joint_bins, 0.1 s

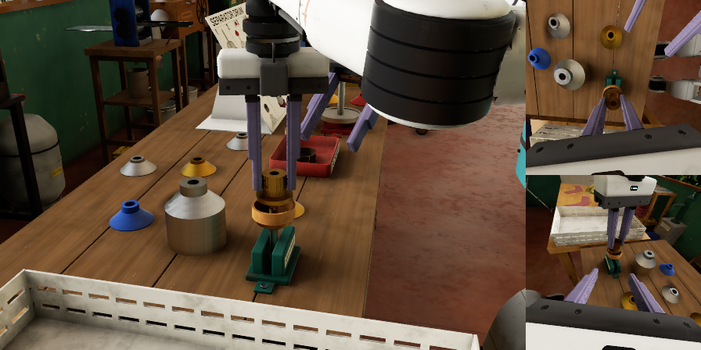R joints 26 46 -22 137 -111 72 -1, 412 -75 150, 40 69 -61, 87 -50 0, 72. L joints 92 18 -82 85 -89 99 164, 483 52 133, 0 1 -100, -99 -11 0, 32. Torso joints 311. Base. Camera 422 683 416, 11 -91 -40, -99 -11 -1

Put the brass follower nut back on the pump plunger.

128 128 128 128 128 128 128 144 128 128 128 128 128 128 128 0 128 128 128 128
